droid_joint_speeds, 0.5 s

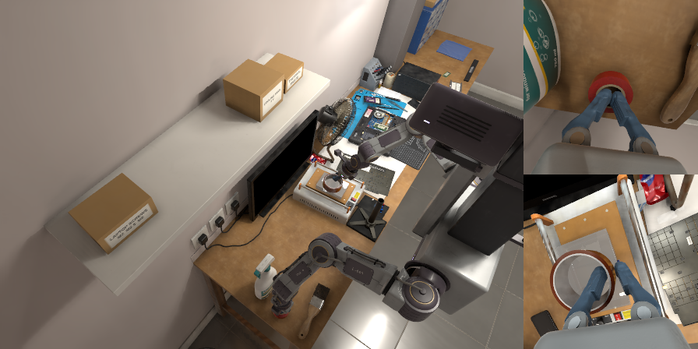R joints 105 33 34 93 29 11 148, 477 -260 138, 42 0 -91, 0 -100 0, 12. L joints 87 -3 -35 81 -35 -5 97, 364 336 25, 0 0 -100, -100 3 0, 0. Torso joints 553. Base. Camera 185 678 1366, 37 -48 -79, -80 -60 -1

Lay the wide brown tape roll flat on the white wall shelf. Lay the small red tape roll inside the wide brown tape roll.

[0.00, 0.00, 0.00, 0.00, 0.00, 0.00, 0.00, 1.00, -0.01, 0.01, 0.01, -0.02, 0.01, 0.00, 0.00, 1.00, 0.000, 0.000, 0.000, 0.000]
